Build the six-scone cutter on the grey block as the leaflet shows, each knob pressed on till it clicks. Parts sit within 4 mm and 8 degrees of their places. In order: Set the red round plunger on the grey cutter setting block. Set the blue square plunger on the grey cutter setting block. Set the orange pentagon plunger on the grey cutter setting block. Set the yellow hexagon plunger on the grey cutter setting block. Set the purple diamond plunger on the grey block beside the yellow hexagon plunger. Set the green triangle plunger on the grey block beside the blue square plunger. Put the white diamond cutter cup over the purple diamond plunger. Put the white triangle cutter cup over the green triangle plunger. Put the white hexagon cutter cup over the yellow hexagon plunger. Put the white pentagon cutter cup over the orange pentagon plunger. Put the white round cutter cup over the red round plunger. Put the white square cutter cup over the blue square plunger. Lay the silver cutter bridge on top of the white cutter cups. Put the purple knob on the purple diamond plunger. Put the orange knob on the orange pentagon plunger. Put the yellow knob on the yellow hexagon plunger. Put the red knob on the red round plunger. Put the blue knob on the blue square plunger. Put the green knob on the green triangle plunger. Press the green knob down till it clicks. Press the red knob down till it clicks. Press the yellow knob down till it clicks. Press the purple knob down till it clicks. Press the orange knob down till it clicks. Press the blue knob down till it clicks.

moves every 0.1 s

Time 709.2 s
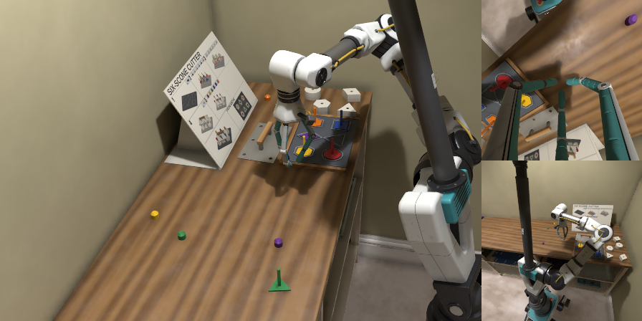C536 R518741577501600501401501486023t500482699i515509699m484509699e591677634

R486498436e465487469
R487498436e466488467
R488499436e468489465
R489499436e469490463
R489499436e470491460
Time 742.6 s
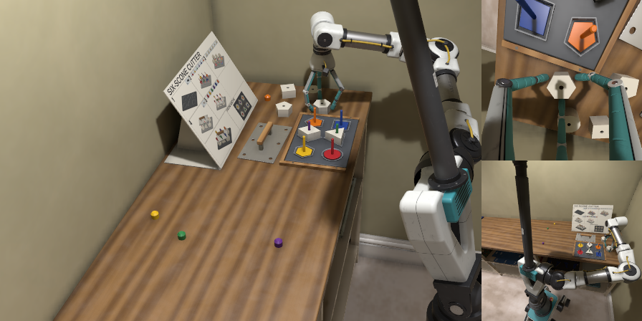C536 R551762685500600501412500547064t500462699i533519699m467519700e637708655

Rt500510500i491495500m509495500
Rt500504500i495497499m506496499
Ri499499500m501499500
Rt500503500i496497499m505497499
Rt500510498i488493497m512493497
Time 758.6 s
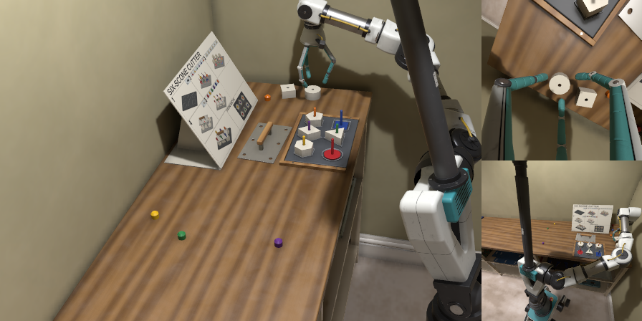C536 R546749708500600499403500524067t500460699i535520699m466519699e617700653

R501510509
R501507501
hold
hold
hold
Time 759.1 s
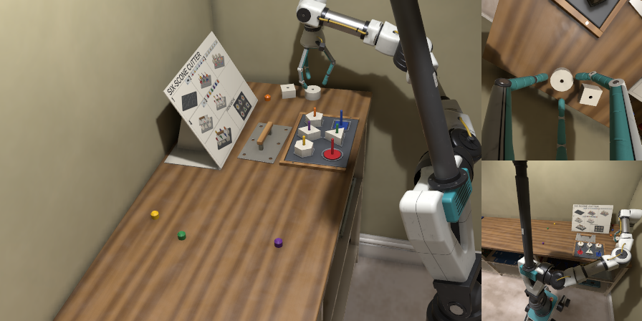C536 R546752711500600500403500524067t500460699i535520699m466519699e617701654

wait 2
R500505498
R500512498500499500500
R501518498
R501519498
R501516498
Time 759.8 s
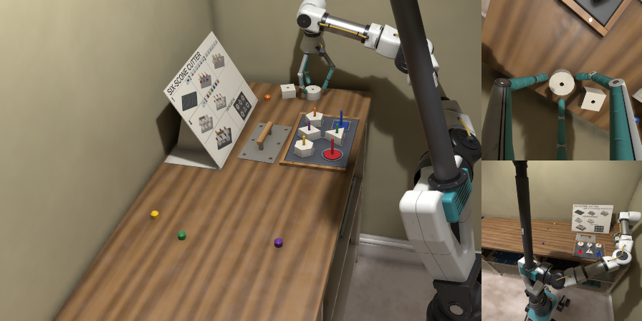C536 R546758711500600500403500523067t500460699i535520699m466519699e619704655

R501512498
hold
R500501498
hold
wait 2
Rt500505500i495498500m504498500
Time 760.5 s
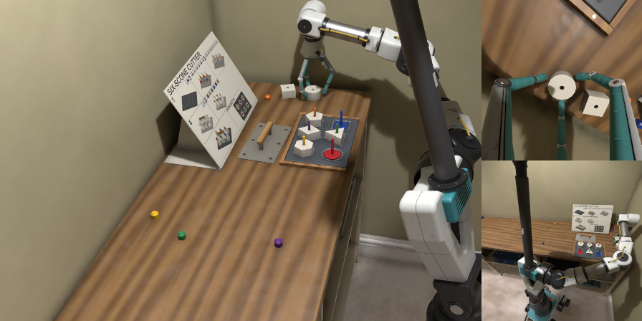C536 R546762711500600500403500523067t500460699i535520699m466519699e619706655

Rt500510500i491496500m508496500
Rt500504500i495497500m505497500
Ri500500501m500500501
Rt500503499i495497499m505498499
Rt500510498i488493497m512494497
Rt500515497i482489495m518490495
hold
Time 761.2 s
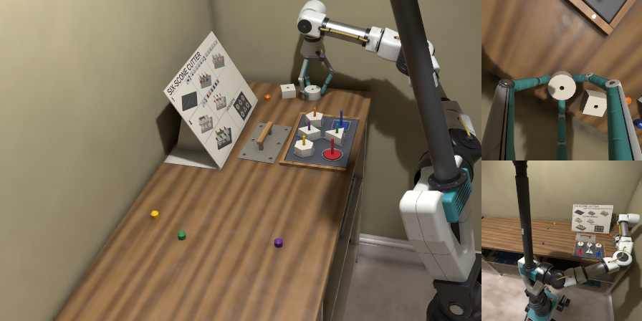C536 R546762711500600500403500523052t500468699i528516699m471517699e619706655

R500492497m517490496
R501481496
R501468487500499500500i482490496
R502459473500498500500
R503459458e513485496
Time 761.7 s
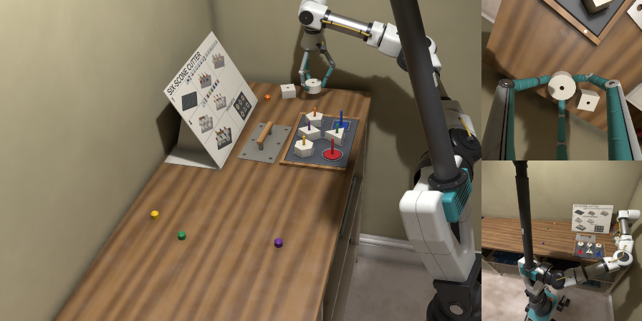C536 R546751705500600500402500521052t500468699i528516699m471516699e620703655

R504466447500498500500e520487497
R505475439500497499500e522492498
R505483435e522498499
R505487434499497500500e520498499
R505490434
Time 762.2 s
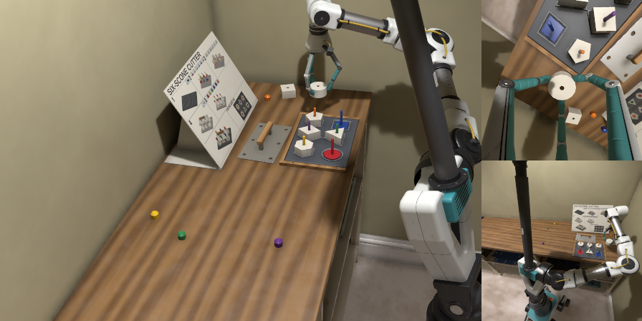C536 R548742678500600501402500518052t500468699i528516699m471516699e631699653

R504490434499497500500
R504490433
R504490433499497500500
R505490433e505491496
R505490434499497500500
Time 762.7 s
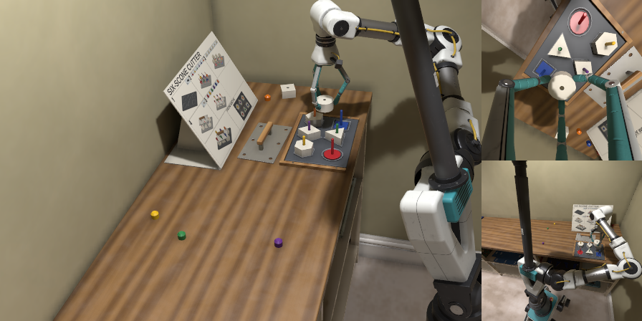C536 R550738649500600501401500514052t500468699i528516699m471516699e636697652

R504489434
R504491434499497500500
R504493435e495485494
R505499441499498499500
R504508452
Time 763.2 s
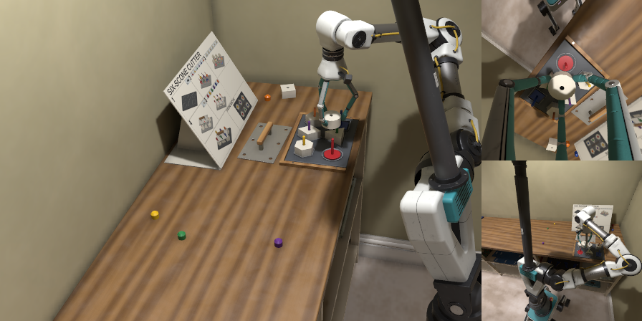C536 R552736621500600501401500510052t500468699i528516699m471516699e635689649

R503514467
R501517483498499500500
R501512493
R501506498
hold
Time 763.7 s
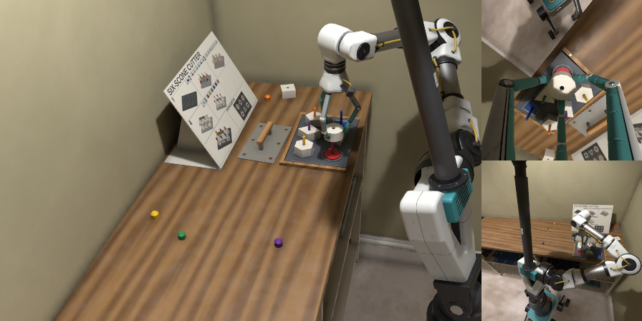C536 R552741615500600500400500509052t500468699i528516699m471516699e634690650

hold
R499509499500500501500i482491495m517491496
R499518499
R499523499
R500520498500500501500
R500514498e504507502
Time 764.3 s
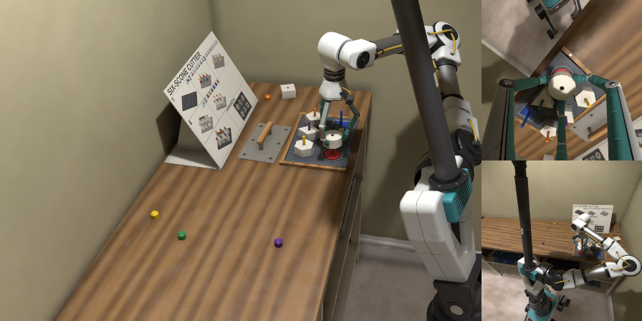C536 R552749615499600499400499509052t500468699i528517699m471516699e634693651

R501511498
R500513498
R500517498
R500518498
R500515498
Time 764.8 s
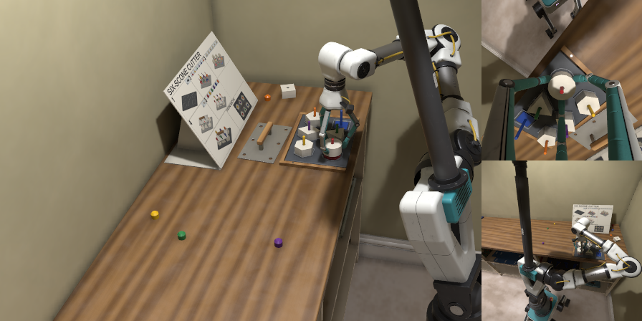C536 R552756614499600499400499509052t500468699i528517699m471516699e635696652

R500510498
R501506498
R500503499
hold
hold
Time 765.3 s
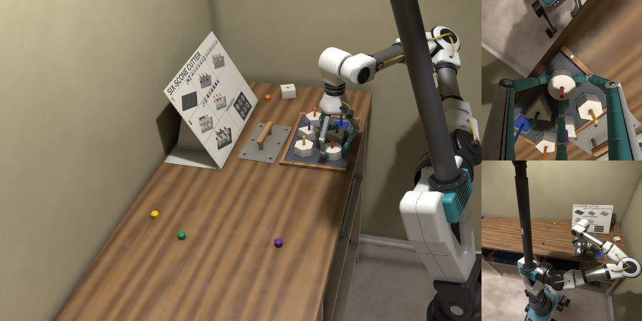C536 R552759614499600499400499509052t500468698i528517699m471516699e635697653

R500499499
Ri483490495m518492496
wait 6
Rt500511498m517492496
Rt500505499i492496498m508496498
R500500499t500499500i500500501m500500501
Ri501500500m499501500
Rt500499500i501501500m499501500
Rt500498500i501501500m498501500
Rt500497500i502502500m497502500
R501499498t500493501i505503500m495502500
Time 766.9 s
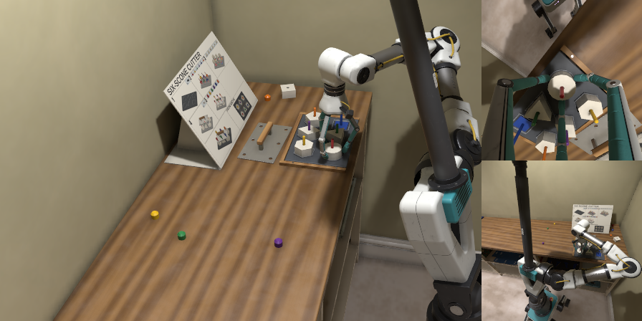C536 R552759614499600499400499509059t500465699i531518700m469518699e635698653

Rt500495501m496502500
hold
Rt500499500
R500492499i501500500
R500481499
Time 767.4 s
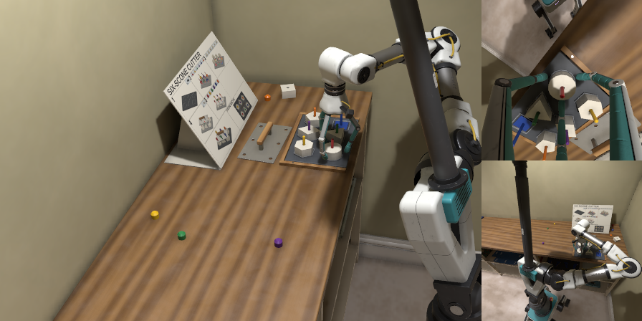C536 R552758614499600499400499509069t500459699i535521700m465520699e635698653

R498468506501500500500
R496458517502499500500
R492460532502498500500
R489470545503497501500e500500500
R487484554503497501500e500505502
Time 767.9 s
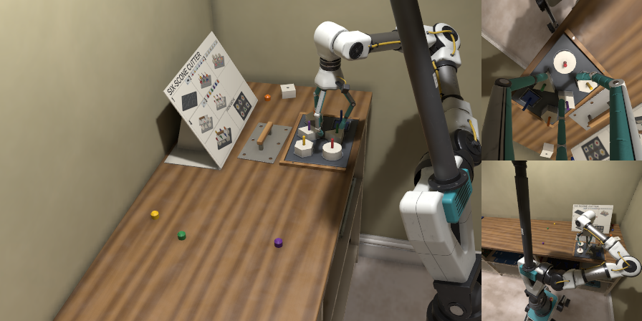C536 R549743627498600502400498507069t500459699i535521700m465520699e635694651

R486493559503497501500e498507503
R485499560503497501500
R485501560504497501500
R485503559504497501500
R485502559504497501500
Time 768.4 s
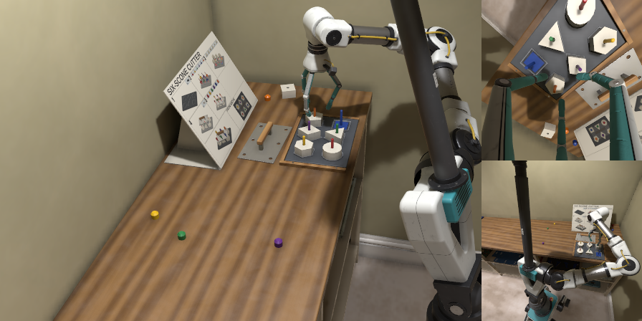C536 R542743652497600505400497502069t500459699i535521700m465520699e632698653

R485503559504497501500e487504502
R485503560504497501500
R484502559504497501500
R484502559504497501500
R485503559504497501500
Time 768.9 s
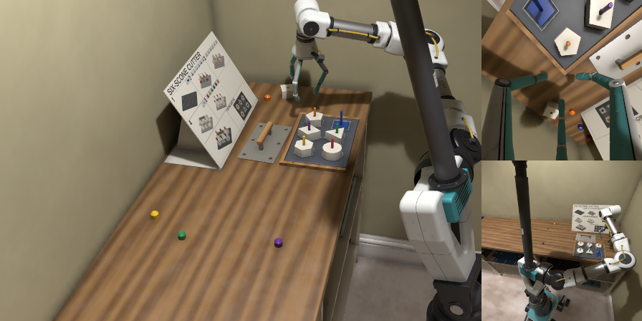C536 R534745683495600509400496497069t500459699i535521700m465520699e624699653

R485502559504497502500e472502499
R485502558504497502500e468499497
R485502557504497501500
R487505551504497501500
R489510542
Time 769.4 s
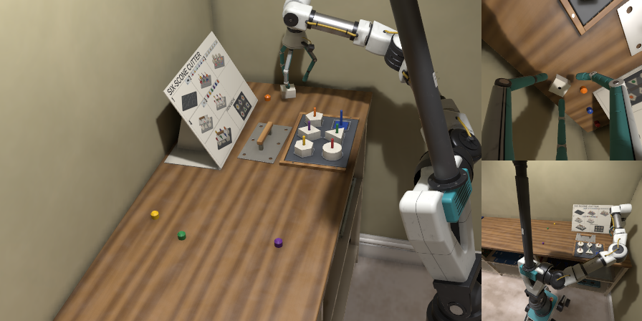C536 R527747709493599512400494492069t500459699i535521700m465520699e610699652

R492513528
R496513514
R498509504
hold
hold
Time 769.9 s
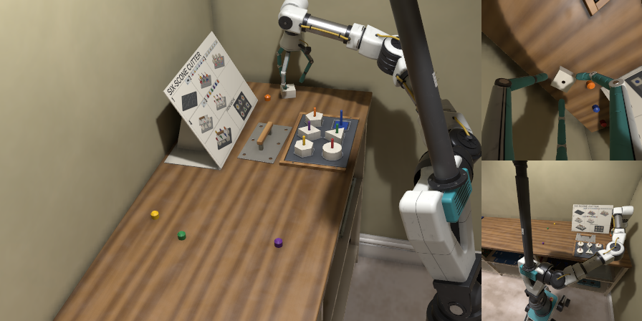C536 R526752715493599513401494492069t500459699i535521700m465520699e604702652

R500499498501500500500
hold
hold
R500502498
R499509499
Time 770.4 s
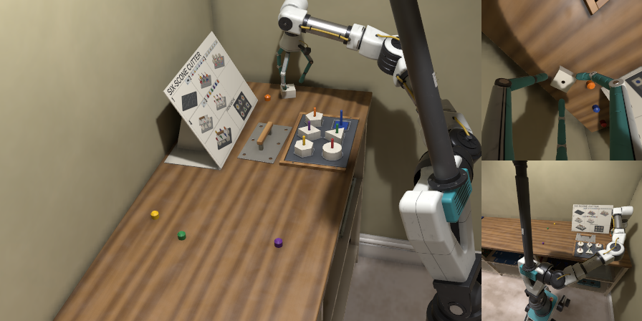C536 R525753715493599514401494492069t500459699i535521700m465520699e604702652

R498516500
R498520501
R498518500
R499514500
R500507499
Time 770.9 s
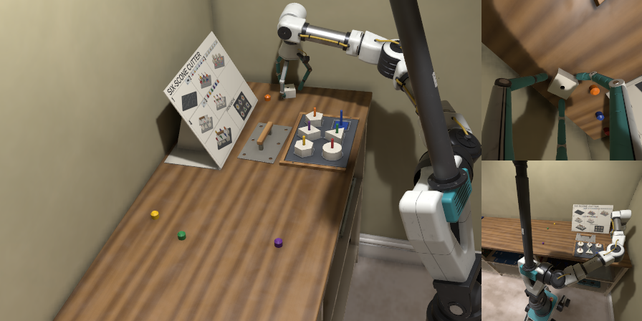C536 R524761716493599514401494492069t500459699i535521700m465520699e605705653

hold
hold
R500499498
hold
hold
Rt500506500i495497500m505497500
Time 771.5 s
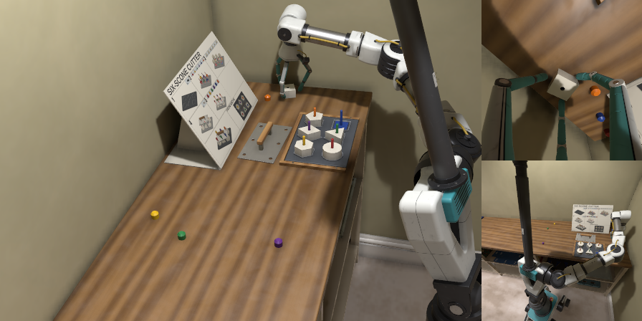C536 R524762717493599514401494492069t500459699i535521700m465520699e605706653

Rt500512500i490494500m510494500
Rt500512500i490494500m510494500
Rt500501499i497498499m503499499
Rt500502499i493497498m507497498
R501498498t500504498i490495497m510496497
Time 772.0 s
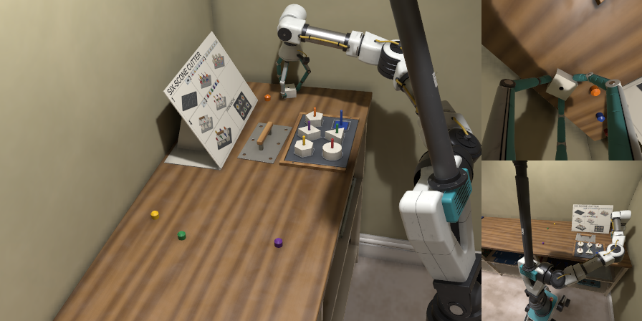C536 R524762716493599514401494492053t500469699i530516699m470516699e605706653

R502492496
R504483493e500492497
R511476481500503500500
R521474467500506500500
R530477455500508500500
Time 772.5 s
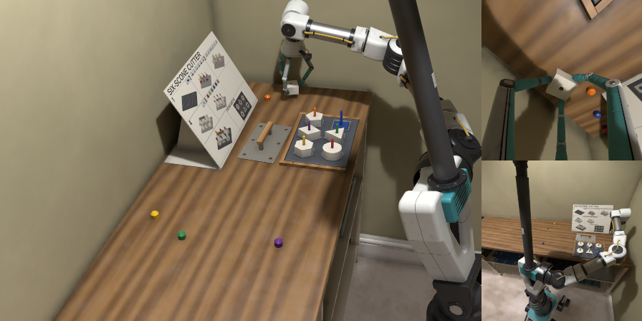C536 R528755711493599515400494495051t500470698i529515699m471515699e611703653

R534480449500509500500
R533482447499510500500e544501502
R533482446499510500500e540500500
R533482447499510500500i490497498e536501499
R534482446499510499500e532501498
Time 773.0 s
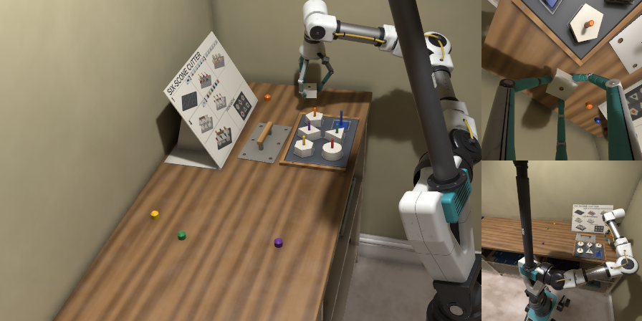C536 R543747688495599516401493509051t500470698i529515699m471515699e632702654

R533482447499510499500e530501497
R533483446499509499500
R532483448498509500500
R532483449498509500500
R529488453499508499500m510497498
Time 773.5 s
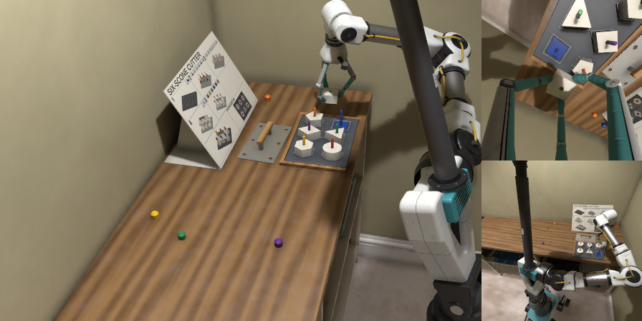C536 R558740666497599516403493524051t500470698i529516699m471515699e645703653

R525494459499506499500
R518502471
R509508484t500503500
R504509494
hold
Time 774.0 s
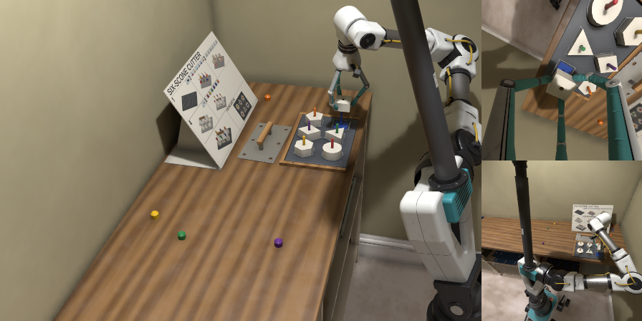C536 R565741654498599516405494529052t500470699i529516699m471515699e650705652

hold
R500498498
hold
hold
R499501499e501498499
R497506499
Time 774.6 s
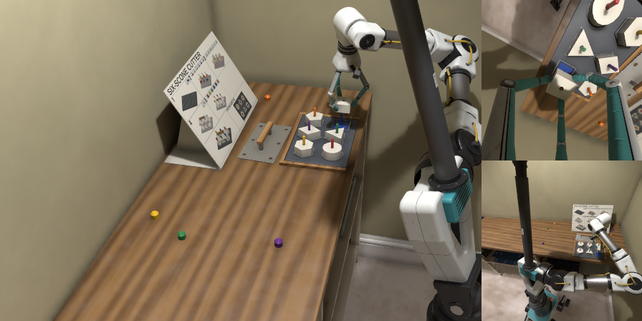C536 R565742654499599515404494529052t500470699i529516699m471515699e650705652

R496509499499501500500
R497511499
R498512499
R499514498
R500514498
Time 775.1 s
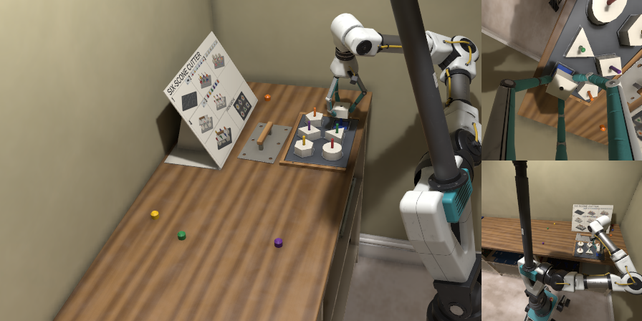C536 R563748654499599514405494530052t500470699i529516699m471515699e650706653

R501512498
R501513499
R501516500
R501518500
R501516499
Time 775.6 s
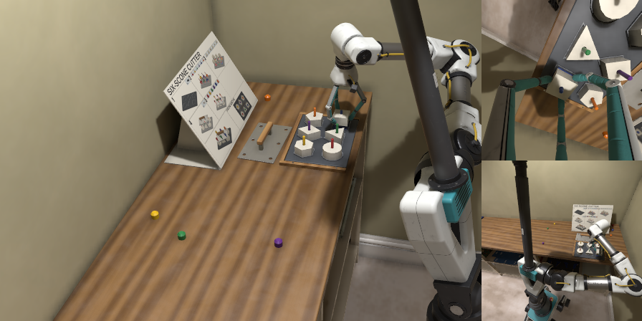C536 R564755655499599514405495530052t500470699i529516699m471515699e652710653

R500511498i489497498m510498498
R500507498
R500504499
Rm510497498
hold
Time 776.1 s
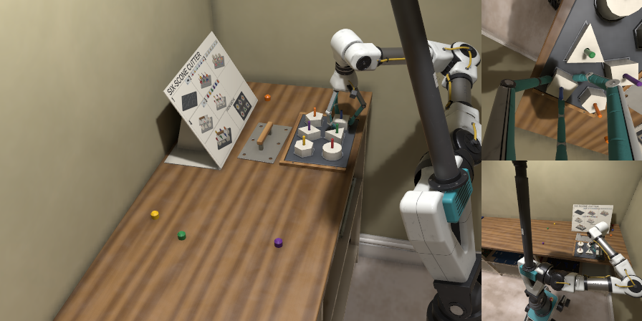C536 R564759655499599514405494530052t500470699i529516699m471516699e653712653

hold
Rt500502500i492498499m507498499
Rt500501500i498499500m502499500
Rt500499500i501500500m499500500
Rt500499500i501501500m499501500
Rt500498500i501501500m498501500
Rt500497500i502502500m498502500
Rt500493500i504503500m496503500
hold
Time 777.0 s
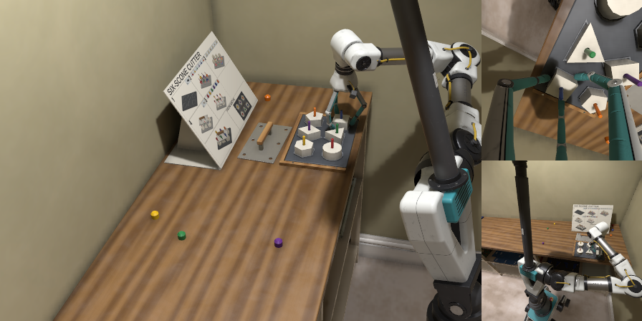C536 R564759655499599514405494530063t500464699i534518699m467518699e653712653

Rt500495500i502502500
hold
R500496498
R500487496
R498476495t500500501m500501501
R487466492499500499500e484478499
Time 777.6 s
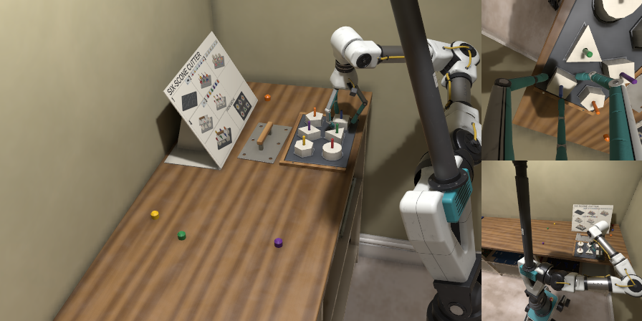C536 R563756654499599514405494530067t500460699i535519699m465519699e652710653

R473462489498501499500
R458467488497501499500
R448477488496501500500
R443487489496501500500
R440491489497501500500
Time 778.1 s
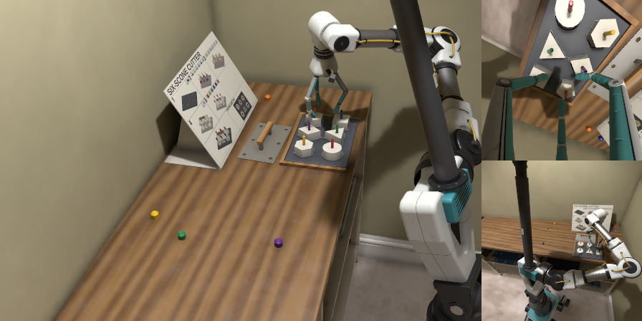C536 R545744650500600509405497531067t500460700i535519699m465520700e633696652

R440493489497501500500e445481492
R440494489497501501500
R440495490496501501500
R441496490496501501500
R442498490497501501500
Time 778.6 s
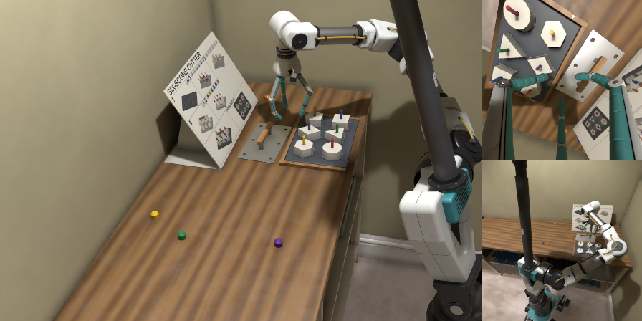C536 R518742645501600503406500533067t500461700i535519699m465520700e607689647

R446502490497501501500e449498483
R457510492
R470516494
R485517497
R495513498
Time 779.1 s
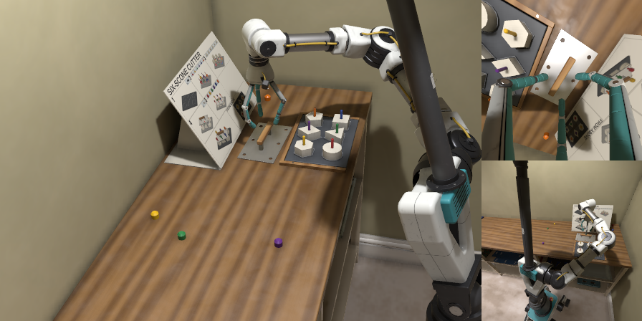C536 R500747642501600500406501534067t500461700i535519699m465520700e591690642

hold
R501503499
hold
hold
R500500498t500501500m501499500
